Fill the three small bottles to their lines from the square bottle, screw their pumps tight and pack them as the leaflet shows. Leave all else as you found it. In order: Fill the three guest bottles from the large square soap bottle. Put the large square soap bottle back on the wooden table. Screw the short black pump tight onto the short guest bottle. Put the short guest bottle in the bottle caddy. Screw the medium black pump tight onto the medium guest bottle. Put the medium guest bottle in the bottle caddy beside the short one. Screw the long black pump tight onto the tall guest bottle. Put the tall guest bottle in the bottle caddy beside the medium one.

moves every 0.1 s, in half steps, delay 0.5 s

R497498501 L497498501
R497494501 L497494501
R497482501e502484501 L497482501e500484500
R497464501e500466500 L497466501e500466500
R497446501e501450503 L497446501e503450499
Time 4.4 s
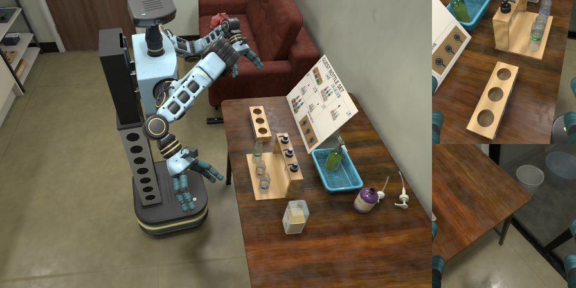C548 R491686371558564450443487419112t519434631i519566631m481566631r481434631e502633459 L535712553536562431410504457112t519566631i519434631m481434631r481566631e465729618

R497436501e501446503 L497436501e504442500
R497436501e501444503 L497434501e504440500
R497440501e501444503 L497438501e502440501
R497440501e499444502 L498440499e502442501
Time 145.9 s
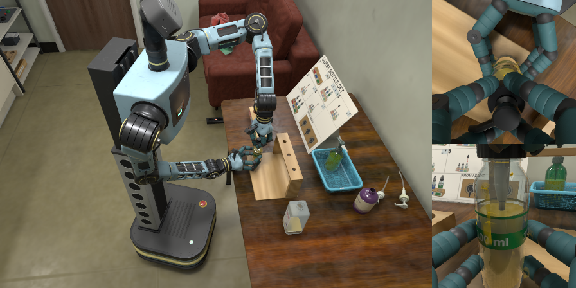C548 R545770473592504539539500408034t519474631i519523630m481523630r481473632e435729421 L546747473499600499441501581003t523507629i519488631m481498627r481506629e536653539

L498500500502484498500t496521502i500485500m500471504r500523502
L498502498502480498500t498505500i500497500m500483502r500505501
L498500498502472500500t499495500i500503500m500499501r500497501
L498498500500462500500i500506500m500507500r500494500
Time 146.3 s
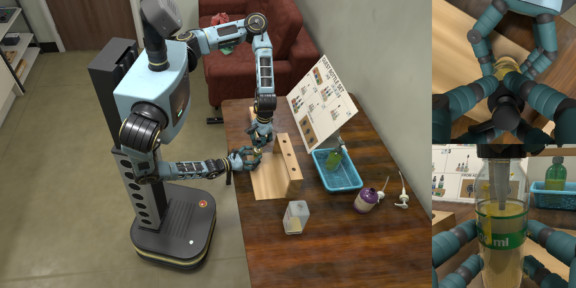C548 R545770473592504539539500408034t519474631i519524630m481523630r481473632e435729421 L546747473499600498440501580007t523509629i519486631m481497627r481507628e536654539

L498496500500460500500i500505500m500508500r500496500
L498496500500464500500
L498498498500476500500
hold
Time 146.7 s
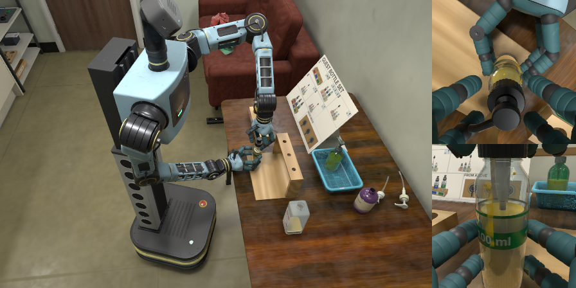C548 R544770473591504541541500409034t519474631i519524630m481523630r481473632e435729420 L546747473500600500433500574039t519528631i519473631m481470631r481527631e536654538

hold
hold
L496498499
Le501494496
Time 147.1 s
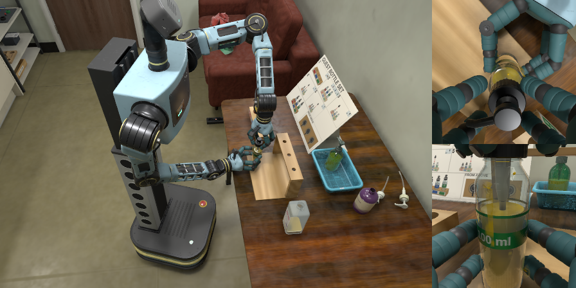C548 R544770473591504541541500409034t519474631i519524630m481523630r481473632e435729419 L546747473500600500419500558027t518522631i519479631m481478631r481522631e536654539

hold
hold
hold
hold
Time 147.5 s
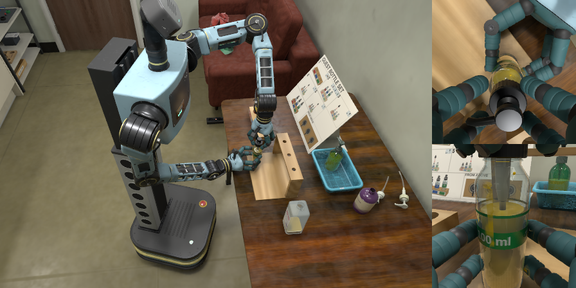C548 R544770473591504541541500409034t519474631i519524630m481523630r481473632e435729419 L546747473500600500417500555026t518522631i519479631m481478631r481521631e536654539

hold
hold
hold
hold
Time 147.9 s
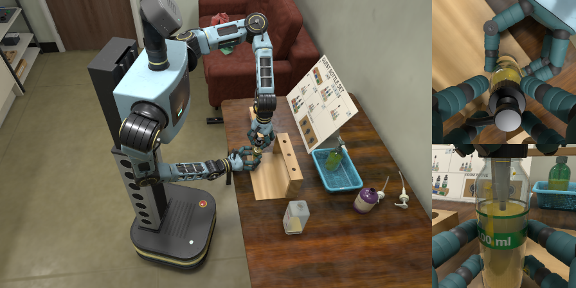C548 R544770473591504541541500409034t519474631i519524630m481523630r481473632e436729419 L546747473500600500417500555026t518521631i519479631m481478631r481521631e536653538

hold
L498498500500498500500t500497500i500503500m500504500r500497500
Rt499526490i500465483m500465483r500539480 L496498497500494500500t500495500i500505500m500505500r500495500
Rt499521493i500470488m500471488r500534486 L492498497500490500500t500495500m500505500
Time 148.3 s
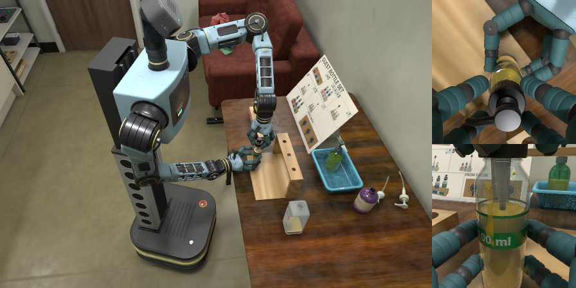C548 R544770473591504541541500409034t519474631i519524630m481523630r481473632e435729419 L546747473500600500417500555026t518521631i519479631m481478631r481521631e536653538

Rt499519494i500473490m500473490r500531488 L490498496500488500500t500495500i500505500m500505500r500495500
Rt500513496i500481494m500481494r500522492 Lt500495500i500505500m500505500r500495500
Rt500500499i500498499m500499499r500504498 L496500499500494498500t500495500m500505500r500495500
Rt500490501i500511501m500511501r500491500 L498500500t500495500i500505500m500501500r500499500
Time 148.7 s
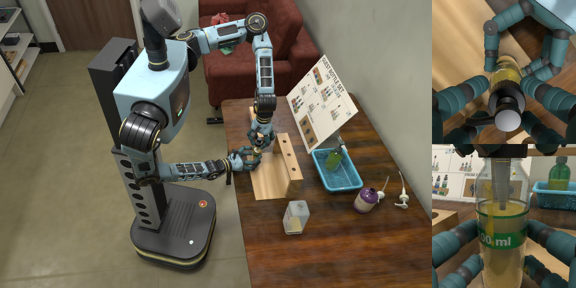C548 R544770473591504541541500409034t519474631i519524630m481523630r481473632e435729419 L546747473500600500416500555024t518520631i519480631m481480631r481520631e536653538

Rt500489501i500513501m500513501r500489500 L498498500t500499500i500505500r500501500
R491498494t500489501i500514501m500514501r500489500 L498494498t500498499i500503499m500505498r500496498
R481496491t500496500i500507500m500507500r500494500 L498486498500498500500t500495497i500508496m500511496r500490496
R461496481i500502500m500502500r500498500 L498472500500486500500t500493497i500509495m500513495r500487495
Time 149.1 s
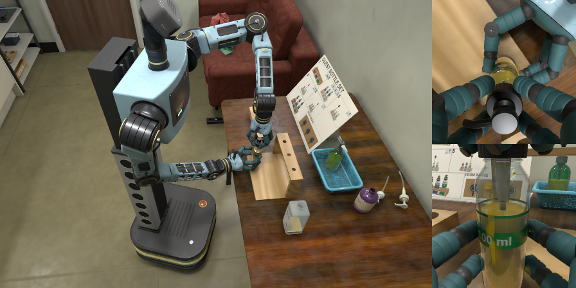C548 R544770473591505541541500409035t519474631i519525630m481525630r481473632e435729419 L545747473500600500413500550012t518514631i519486631m481485632r481515631e536653538

R443494474 L498458502500470500500i500509496r500488496
R436494471t500501500i500499500 L499450506500438500500
R439494474r500501500 L500448512500406500500t500494498e487472520
R455496480 L505454521500382500500i500510496m500513495r500487495e484474524
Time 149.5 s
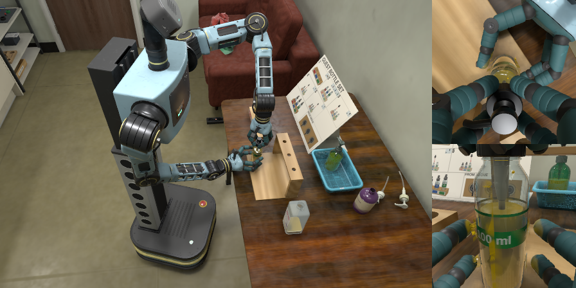C548 R544770472591505541541500409059t519462631i519537631m481537631r481463631e434729419 L545747473500600500413500549008t519513631i519488631m481485631r481515631e536653538

R472498487 L505464529500368502500t500493497i500511495m500514494r500486494e483480528
L508474538500362502500t500493497i500512495m500515494r500485494e482486534
L509482544500360502500e482496538
L512488551500358500500e477512551
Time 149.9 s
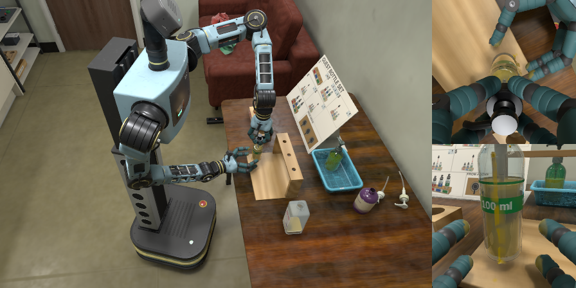C548 R535769468591505541541500409059t519463631i519538631m481538631r481462631e425728415 L545740474500600500404501529005t519511630i519490630m481487631r481513631e535649541

L513492557500358500500
L514496563502358500500
L514498565502360500500e470526556
L516498565502360500500
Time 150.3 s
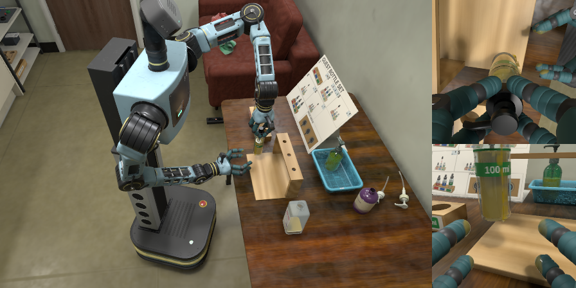C548 R531769466591505541541500409059t519463631i519538631m481538631r481463631e422727413 L547735479500600500410500457003t519510630i519490630m481488631r481513631e532646547

L515498567502360500500
L515498567502358500500
L514500565500358500500
L516500565502358500500e463526542
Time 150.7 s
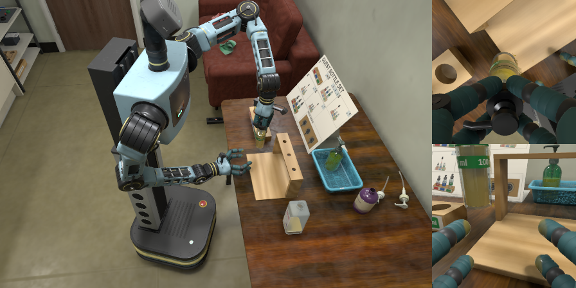C548 R531769467591505541541500409059t519463631i519538631m481538631r481463631e422728413 L549733488500600499469499405002t519509630i519491630m481488631r481513631e527649557

L514502563502362500500e463526541
L514508561502372500500e468520531
L513510555502390498500
L509514542502420500500
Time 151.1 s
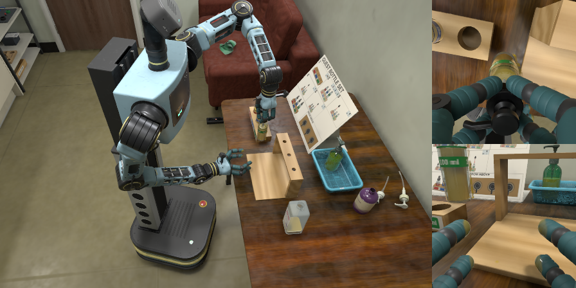C548 R531769467591504541541500409059t519463631i519538631m481538631r481463631e422727413 L552733499500600499548500412002t519509630i519491630m481488631r481513631e521653566

L504512527500452500500
L502506512500476500500
L499502504
L498498500502498498500
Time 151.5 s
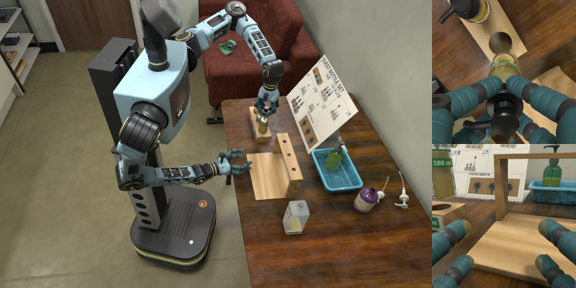C548 R531769467591504541541500409059t519463631i519538631m481538631r481463631e422727413 L555734510500600500595500470002t519509630i519491630m481488631r481513631e515657572

hold
hold
hold
hold
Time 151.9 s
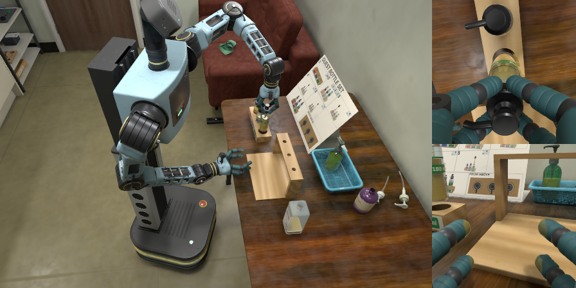C548 R531769467591504541541500409059t519463631i519538631m481538631r481463631e423727413 L556736515499600500600501499002t519509630i519491630m481488631r481513631e513658573

hold
hold
hold
hold
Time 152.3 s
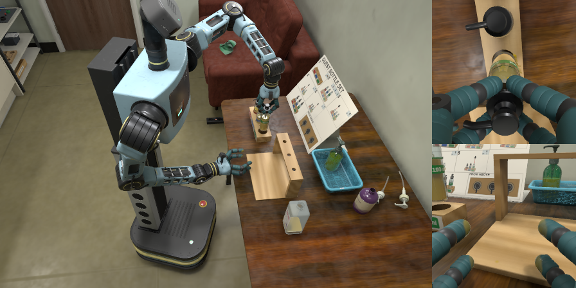C548 R531769467591504541541500409059t519463631i519538631m481538631r481463631e422727413 L556737515500600500600500499002t519509630i519491630m481488631r481513631e513658573

hold
hold
hold
hold
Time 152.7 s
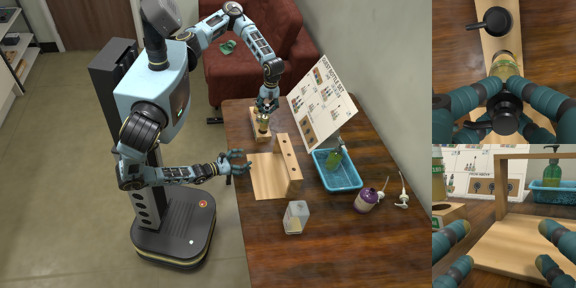C548 R531769467591504541541500409059t519463631i519538631m481538631r481463631e422727413 L556736515500600500600500499002t519509630i519491630m481488631r481513631e513658573

hold
hold
hold
hold
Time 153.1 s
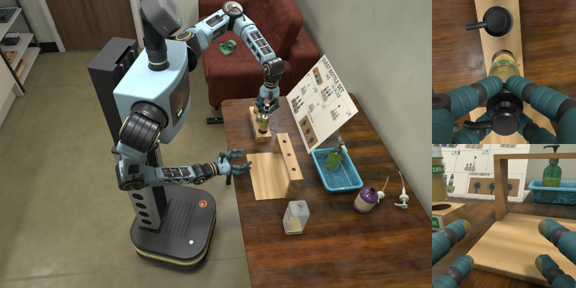C548 R531769467591504541541500409059t519463631i519538631m481538631r481463631e422727413 L556736515500600500600500499002t519509630i519491630m481488631r481513631e513658573

hold
hold
hold
hold
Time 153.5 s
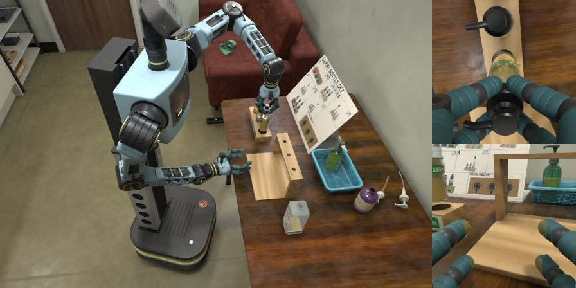C548 R531769467591504541541500409059t519463631i519538631m481538631r481463631e422727413 L556736515500600500600500499002t519509630i519491630m481488631r481513631e513658573

hold
hold
hold
hold
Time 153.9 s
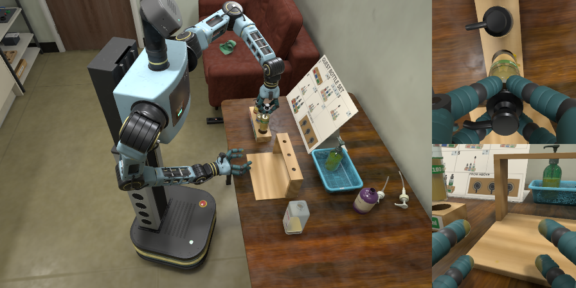C548 R531769467591504541541500409059t519463631i519538631m481538631r481463631e422727413 L556736515500600500600500499002t519509630i519491630m481488631r481513631e513658573

L498502500498504500500
L498506500498506502500
L498512500498508502500
L496516499498508502500
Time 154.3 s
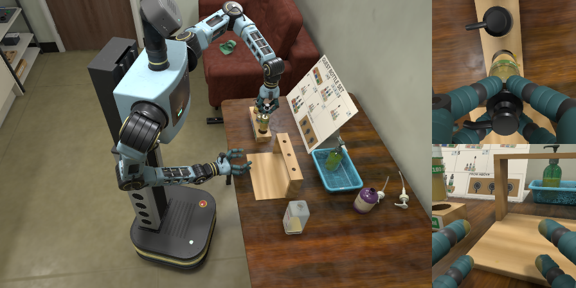C548 R531769467591504541541500409059t519463631i519538631m481538631r481463631e422727413 L556736515500600500600500499002t519509630i519491630m481488631r481513631e513658573

L496520499
L498522500498504500500
L498528500
L498534500e507518495
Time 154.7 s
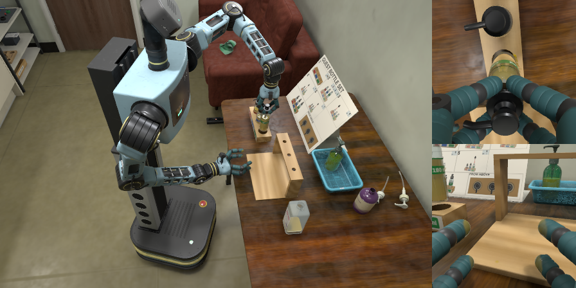C548 R531769467591504541541500409059t519463631i519538631m481538631r481463631e422727413 L556737515500600499600500497002t519509630i519491630m481488631r481513631e513658573

L496534497
L496528497
L498518498
L498510500
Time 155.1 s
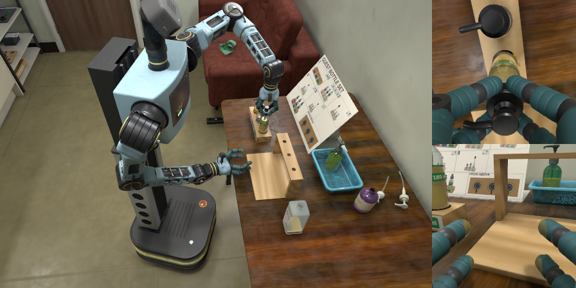C548 R531769467591504541541500409059t519463631i519538631m481538631r481463631e422727413 L556741515499600498600501494002t519509630i519491630m481488631r481513631e514659573

L498504500
hold
hold
Li500510495
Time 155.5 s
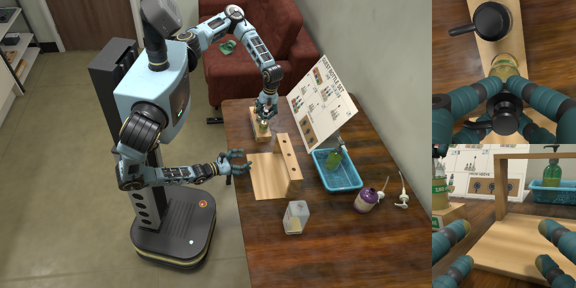C548 R531769467591505541541500409059t519463631i519538631m481538631r481463631e422728413 L556747515499600498600501493002t519509630i519491630m481488631r481513631e515662572

Lt499499499i500504497m500508496r500492496
L498500500t499509501i500492500m500495499r500504499
Lt499516501i500484501m500487500r500512500
Lt500516501i500483501m500486500r500513500
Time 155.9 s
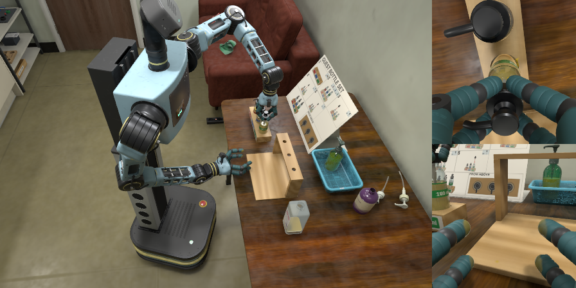C548 R531769467591504541541500409059t519463631i519538631m481538631r481463631e422727413 L556748515499600498600501493002t519509630i519491630m481488631r481513631e515662572

L498500498t500512501i500487502m500488501r500511501
Lt500504500i500494500m500495500r500505500
Li500499500
Lt500499500
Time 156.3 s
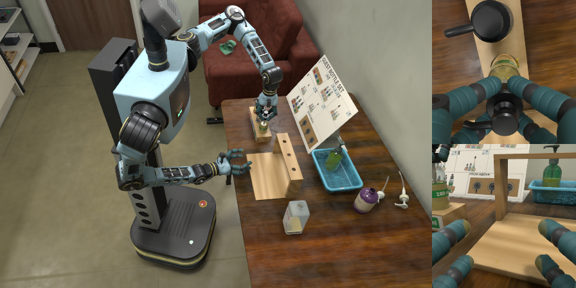C548 R531769467591504541541500409059t519463631i519538631m481538631r481463631e422728413 L556748515499600498600501493009t519513630i519488629m481486630r481515630e515662572

R496496497 L498500500
R492494497 L498502500
R483484493 L498500500
R472474487 L498494498
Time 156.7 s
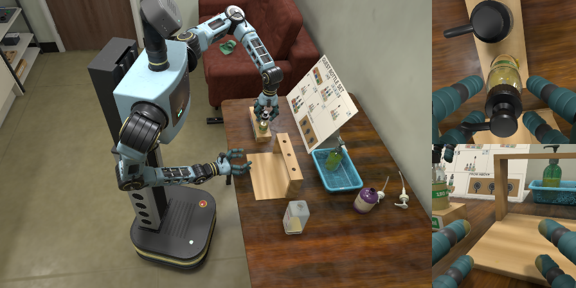C548 R531769467591504541541500409059t519463631i519538631m481538631r481463631e422728413 L556748515499600498600501493038t519527631i519473631m481474631r481526631e515662572

R459462481 L496474497
R449454475 L496452497t500506500i500494500m500494500r500506500
R445450475 L497426491t500518500i500482500m500482500r500518500
R449450475 L499408482t500521500i500479500m500479500r500521500
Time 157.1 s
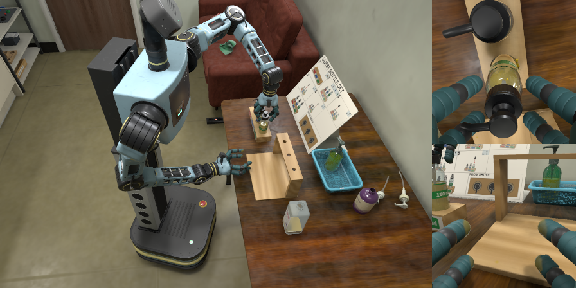C548 R530768466591504541541500409059t519463631i519538631m481538631r481463631e421727413 L556748515499600498600501493036t519526631i519474631m481474631r481526631e515662572

R461460481 L495404459i500483500
R472472485 L487410433
L476428403
L465448381e561464435
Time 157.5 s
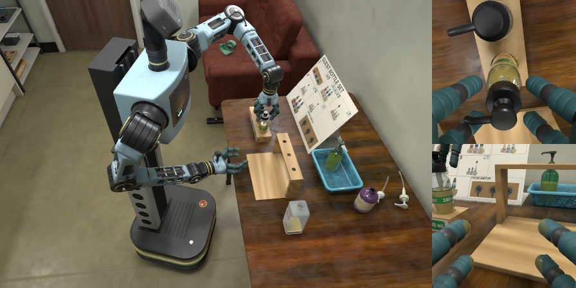C548 R524762463591505541541500409059t519463631i519538631m481538631r481463631e412724409 L556744515499600498600501493041t519529631i519472631m481472631r481529631e514661573

L456464371e565462424
L456472375
L462480400
R496498499 L471488430
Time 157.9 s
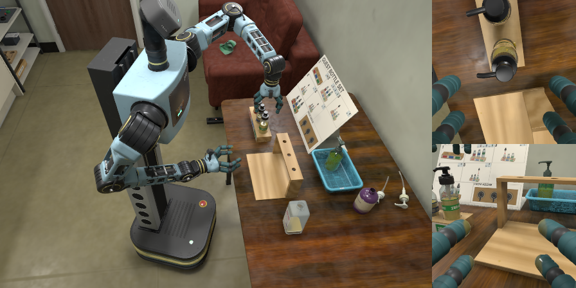C548 R518756461591505541541500409059t519463631i519538631m481538631r481463631e406720406 L555729508500600498600500493078t519548631i519453631m481453631r481547631e516657570

L482494461
hold
hold
hold
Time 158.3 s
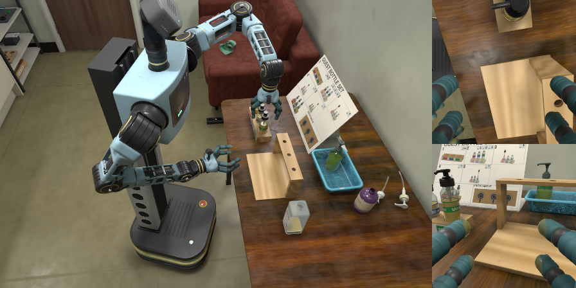C548 R517756460591505541541500409059t519463631i519538631m481538631r481463631e406720406 L549722488499600499600500493079t519548631i519452631m481453631r481548631e527651558

hold
hold
hold
hold
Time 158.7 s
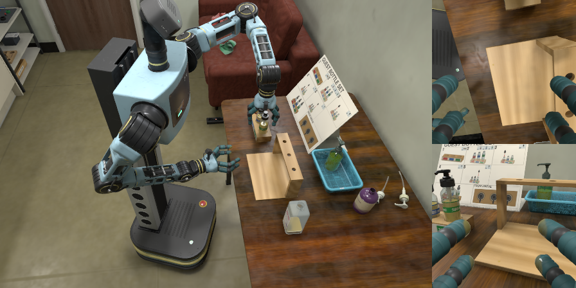C548 R517756460591504541541500409059t519463631i519538631m481538631r481463631e406720406 L546721481499600499600501493079t519548631i519452631m481453631r481548631e529650554

hold
hold
hold
L498498500
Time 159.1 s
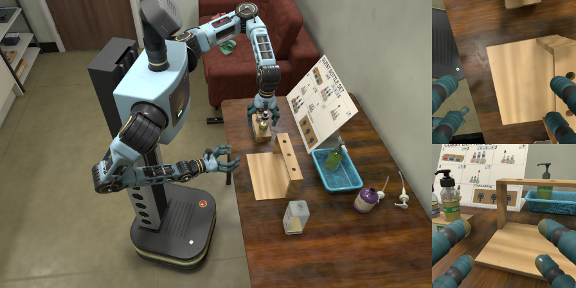C548 R517756460591504541541500409059t519463631i519538631m481538631r481463631e406720406 L546721481499600498600501493079t519548631i519452631m481453631r481548631e529650554

hold
hold
hold
hold
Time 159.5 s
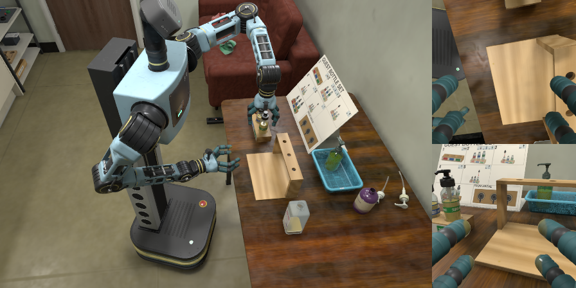C548 R517756460591504541541500409059t519463631i519538631m481538631r481463631e406720406 L546722481499600498600501493079t519548631i519452631m481453631r481548631e529650554

hold
hold
hold
hold
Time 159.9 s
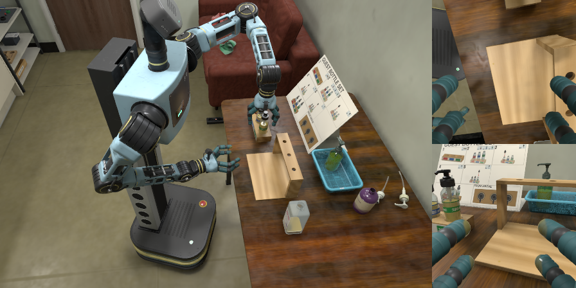C548 R517756460591504541541500409059t519463631i519538631m481538631r481463631e406720406 L546721481499600498600501493079t519548631i519452631m481453631r481548631e529650554

hold
hold
hold
hold
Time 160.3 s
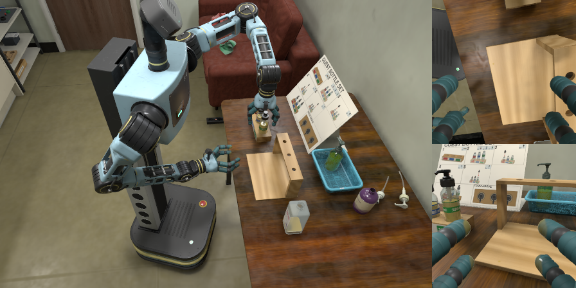C548 R517756460591504541541500409059t519463631i519538631m481538631r481463631e406720406 L546721481499600498600501493079t519548631i519452631m481453631r481548631e529650554

done
